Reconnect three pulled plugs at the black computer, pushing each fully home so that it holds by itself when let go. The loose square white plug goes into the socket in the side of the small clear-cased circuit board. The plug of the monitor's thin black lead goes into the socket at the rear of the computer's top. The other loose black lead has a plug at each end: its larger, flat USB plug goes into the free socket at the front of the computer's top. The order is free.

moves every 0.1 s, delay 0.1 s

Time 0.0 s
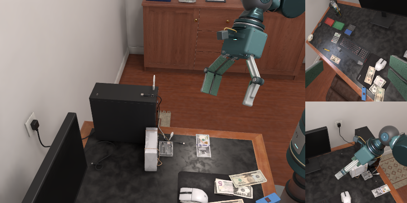C538 R553635421472580447458539582164e720522502

hold
R500502500
R500508500e500508500
R500516500e500517500
R500522500e500521500
R500525500e498520499
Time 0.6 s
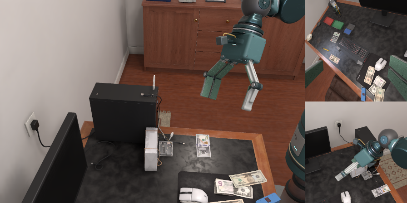C538 R553642421472580448458539582164e720528502

R500523500e498520500
R500521500e500520500
R500519501e500520500
R499518500e500520500
R500519500e500520500
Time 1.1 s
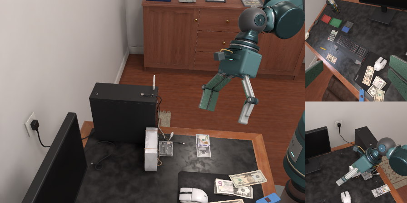C538 R553654421472580447458539582164e720539502

R500519500e501520500
R500514500e503520501
R500507500e503513501
hold
hold
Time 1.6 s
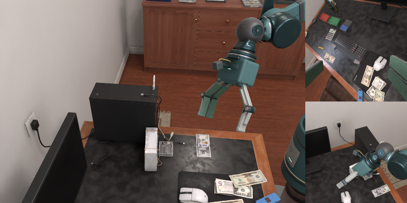C538 R553660421472580447458539582164e720547502

hold
hold
R499507508505492506496
R498515516510484513489
R497520522515478519500
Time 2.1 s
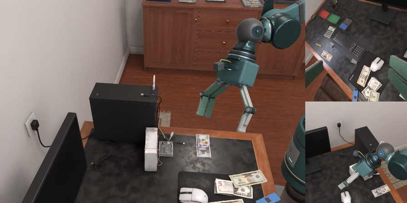C538 R553663425471581450444528578164e720547502

R496524527519473522482
R496526529521471521500
R496526529522471520493
R496525529523471520500
R496525530524471519493
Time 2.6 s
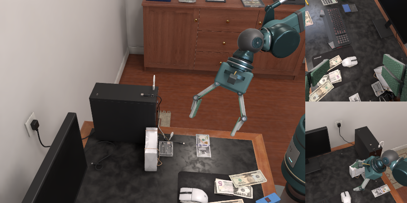C538 R550677440461584462410473534139e721547502

R497525529525471517500
R496525529526471516493
R496526529526471515500
R496526529527471513493
R496525529528470512500
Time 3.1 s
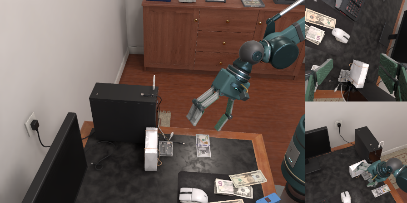C538 R549692457452584476425446462118e718547500

R496525529528470511493
R496526530529471510500
R494528530530472509494
R493532531529473507500
R492535532528475506496
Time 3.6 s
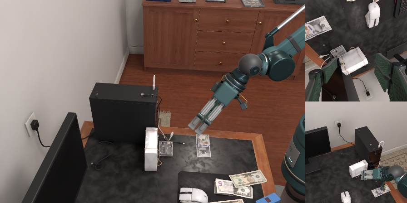C538 R546707473445583491474473407104e706546498

R490538531524480504500
R489540527519487502500
R487542523511495500500
R486541519505501498500
R487536516502503497500
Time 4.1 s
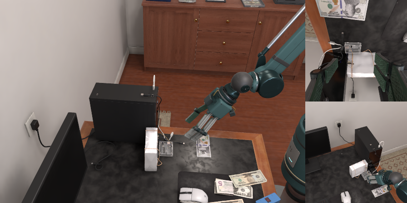C538 R539730488440580501497499400100e674549495

R490529512501504498500
R495517507501503498500
hold
hold
hold
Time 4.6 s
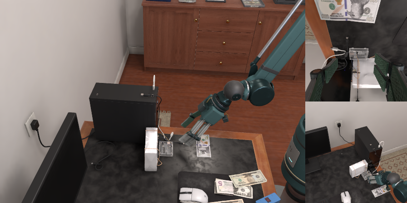C538 R537738491442581503494500400100e662552494

R492510498500500500497
R485520497500500500491
R477529496
R477532496500499500490
R478530497
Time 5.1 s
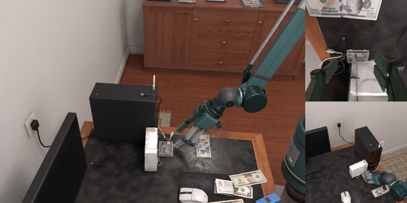C538 R528750490440580503495500400090e641560493

R485522498
R490515499
R493509500
R497504500
R499501500
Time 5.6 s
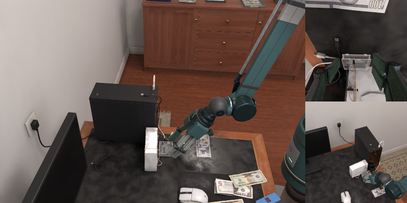C538 R522758489441581503495500400090e630565492

hold
R500500500500500499482
R500500500
hold
hold
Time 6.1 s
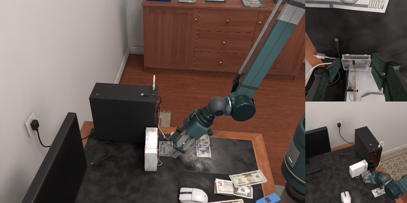C538 R522758489442581503495500400079e630565492

hold
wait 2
R500500500500500501504
hold
R500500500500500500500
hold
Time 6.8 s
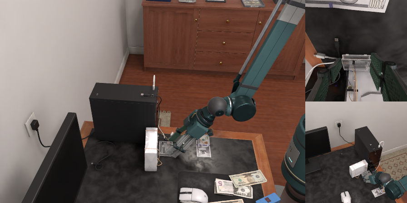C538 R522758489441581503495500400079e630565492

hold
hold
hold
R501494498500505500500
R503488496500512500500
R504488494500519499500
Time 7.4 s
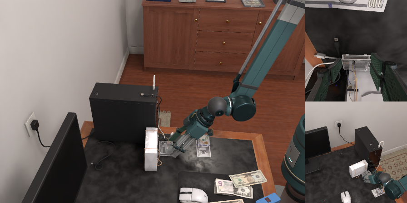C538 R522757489442581504492500400079e632565491

R504493493500525499500
R503496492500529499500
R503498492500531499500
R501500493500531499500
R500501494499531498500
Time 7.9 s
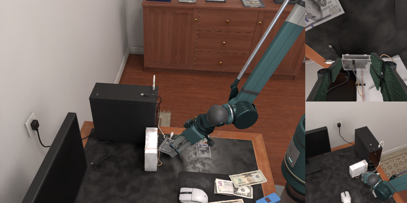C538 R525753485454583532441499419079e634564479

R499503496499532498500
R498504496500531498500
R497505496501530499500
R497505497502530499500
R497506498503529500500
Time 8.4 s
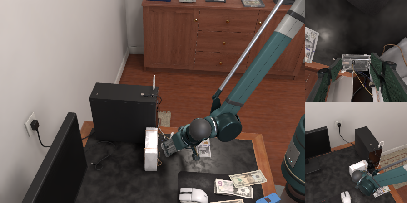C538 R524754483481584552406499467079e623572471

R497508499504526500500
R498507501503517500500
R499506504502508499510
R500503503500503500500
hold
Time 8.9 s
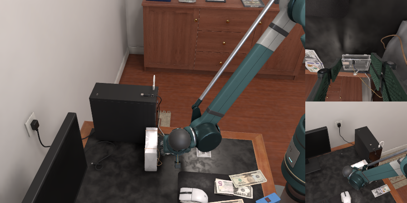C538 R523758483501581559400500501079e614580468

hold
hold
hold
hold
hold
R500489493
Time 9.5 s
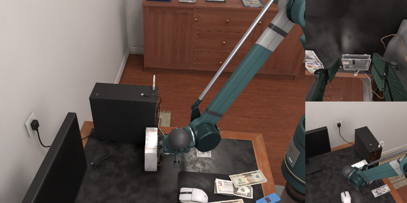C538 R523758483501581559400500501090e614579468

R501478486499498499495
R505472486495491496500
R508471492490483493489
R513475500486477492500
R513483507484473492485
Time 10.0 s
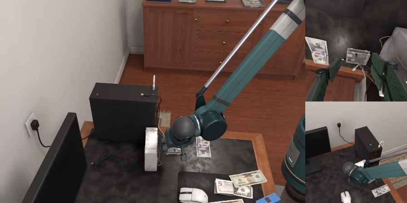C538 R526744478497588547403509477079e630567475

R513486513485469492500
R512488515486465493491
R510491517488463493500
R507494519491463494490
R503498520495463495500
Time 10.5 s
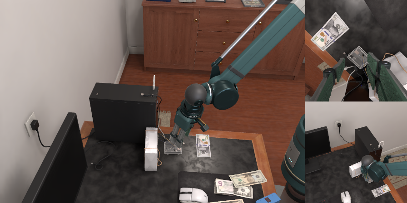C538 R532738486489598519441509420052e649557489

R501500521497463496489
R499503521499462496500
R500504523500461497500
R498505522501461498491
R498505522502461498500
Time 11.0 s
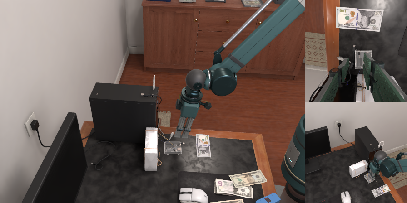C538 R532739499487599506512508401032e650556496

R495508520502461497493
R492510519502461496500
R489514515502460495497
R485519511503459493500
R483520507502462492500
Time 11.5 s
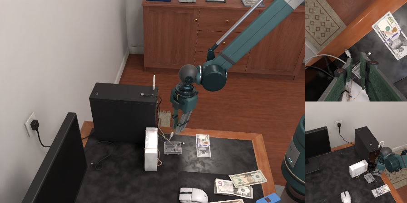C538 R527746508493600500579506439022e638561501

R485517505501469493500
R490511504501479496500
R495505501501491498500
R499501500
hold
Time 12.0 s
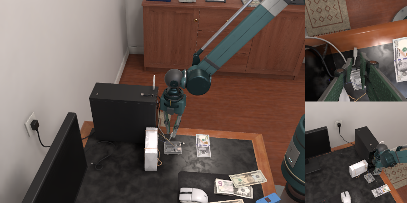C538 R522752510501600500595499469022e628566502

hold
R499510500500501501500
R498520500
R498520500500501500500
R500514500
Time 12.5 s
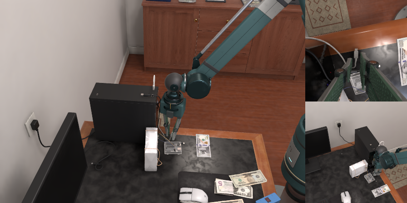C538 R521759510500600500595500468022e623569503

R500508500
hold
hold
R500501500500500500478
hold
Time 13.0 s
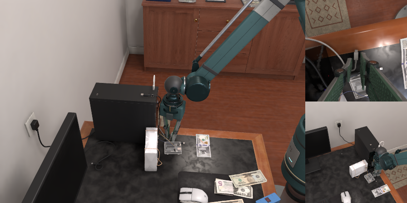C538 R522760510500600500595500468022e622570503

hold
hold
hold
hold
hold
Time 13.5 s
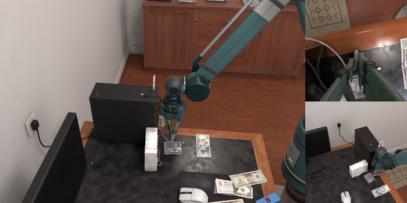C538 R522760510500600500595500468011e622570503

hold
R504493503500509500500
R509487505500520500500
R514487503500531500500
R515490499500539500500
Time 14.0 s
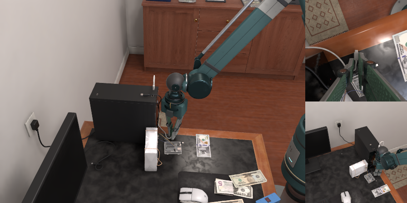C538 R525756511500600500581500441011e627567503

R514493497500543500500
R513496495500544499500
R513497494500544499500
R514496494500544499500
R514496495500544500500
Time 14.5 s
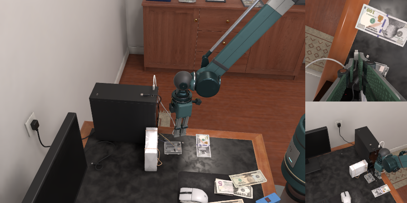C538 R533753508500600501508501400011e633563502

R513497495499544500500
R512498493499544499500
R511499491500544499500
R510501489500543499500
R509503486499542500500
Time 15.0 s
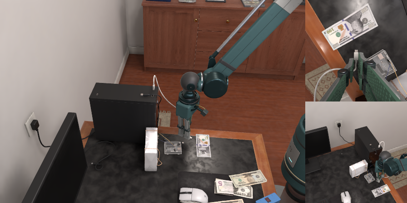C538 R540752504500600501430501429011e638561500

R505507481499541500500
R503511476500540500500
R500513475500536499500
R500511477499530499500
R494508486498518500500
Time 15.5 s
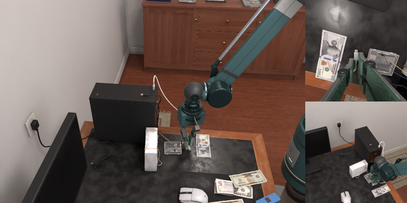C538 R541758491501600501400501493011e633563494

R487503497499507500500
R483500503499501500500
R483500503
R483500503
R482500503
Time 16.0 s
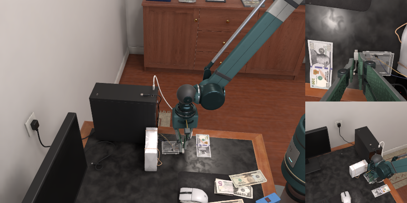C538 R532759491501600500400501499011e628566495

R485500504
R490500504500499501500
R495500505500495501500
R499500507500492501500
R501500509500490501500
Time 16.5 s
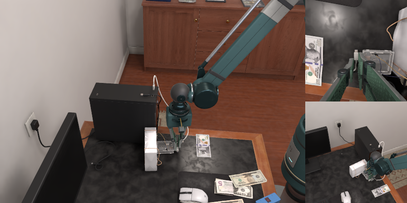C538 R528759494500600500400500492011e626568496

R502500509501490500500
R501500506501494500500
R501500503
R501500501500499500500
R500500500
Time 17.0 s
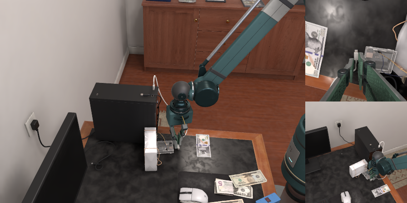C538 R528759497499600500402500482011e626567497

R500500500500500499500
hold
hold
hold
R505500500500506500500
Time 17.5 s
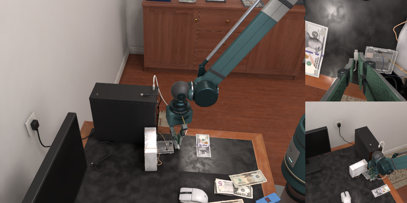C538 R528759497500600500402500482011e626568497

R510499500500514500500
R511499501500525501500
R510500501500535500500
R509500500500540499500
R507501500500541499500
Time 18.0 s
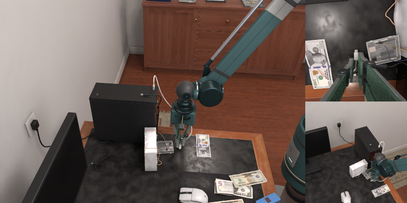C538 R534759497500600500406500535011e629566497

R505501502500540499500
R503501504500540500500
R500501508500541500500
R498500512500540500500
R497500512500533500500
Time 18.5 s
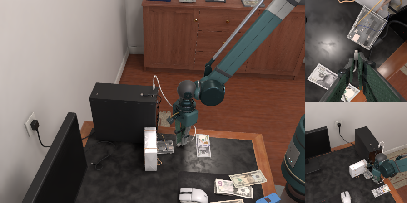C538 R535759501500600500460501591011e629566499

R498500508501525500500
R499500504501514500500
hold
hold
R500500500500500500500
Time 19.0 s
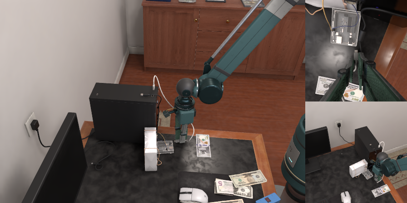C538 R534759503500600500482500598011e629566500

R500500500500501500500
R500500499
R499499493500501500500
R498499488500502500500
R497499489
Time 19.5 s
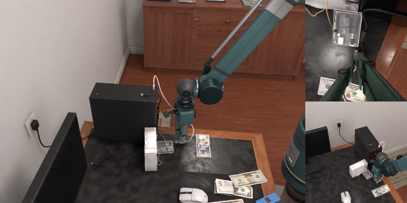C538 R534759500500600500485500599011e629566499

R497499493
R496500497
R496500500
R498501501
R499502500
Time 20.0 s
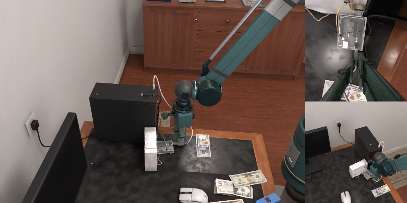C538 R532759499501600500485500599011e628566498

R499503500
R500502500
R499502500
hold
R498501500
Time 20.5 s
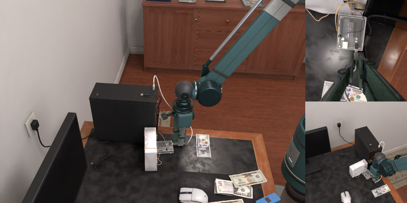C538 R532760499500600500485500599011e627567498

hold
hold
R498501500
R497501500
R496500501
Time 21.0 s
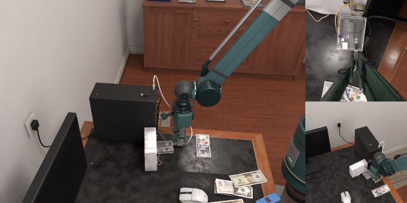C538 R531760499501600500485500599011e627567498

R496500502
hold
hold
hold
hold
hold
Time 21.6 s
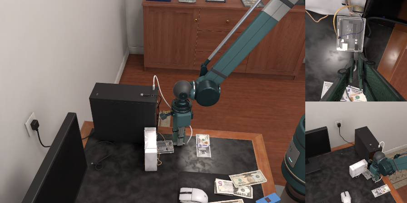C538 R531760499501600500485500599011e627567498

R497501502
R496501503
R495500502
R494500501
R494500501
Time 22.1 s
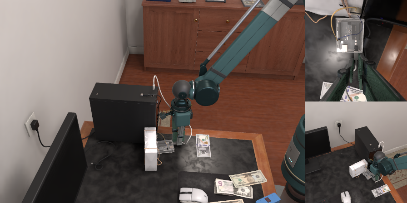C538 R530760500501600500485500599011e626568499

R495500500
hold
hold
hold
hold
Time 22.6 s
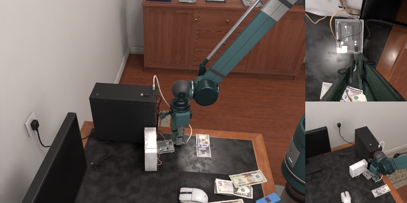C538 R530759500502600500485500599011e626568499

hold
hold
hold
hold
R498500500
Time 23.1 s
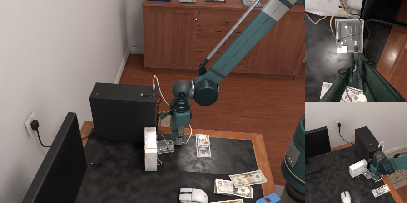C538 R530759500502600500485500599011e626568499

R501498500500499502500
R505494499500498502500
R507490498500495501500
R503488498500487500500
R498489499500479500500
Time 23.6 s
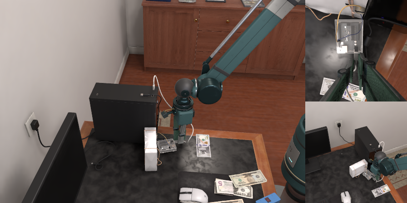C538 R532756500500600500474500597011e631565498

R494493502500475500500
R493497504500473500500
R492501504500472500500
R493502504500473500500
R492507504500478500500
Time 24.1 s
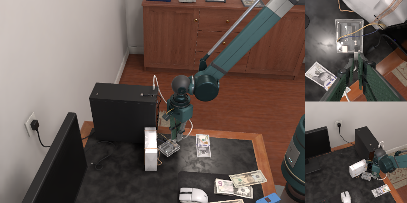C538 R528754501500600500429500571011e630565499

R492512503500483501500
R491512502500483501500
R491508501500481500500
R490504501500481500500
R492501501500483500510
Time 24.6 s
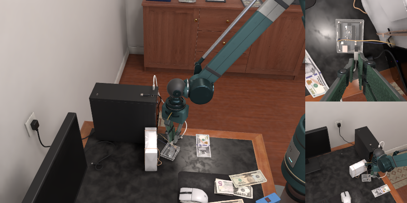C538 R523759502500600500409500541011e623569500

R496500500500490500509
hold
hold
hold
hold
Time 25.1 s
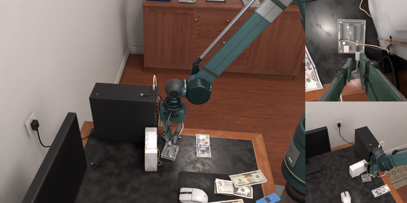C538 R522759502501600500405501532020e622570500

hold
hold
R500492500
R501482500
R504469497
R507460492500500501500
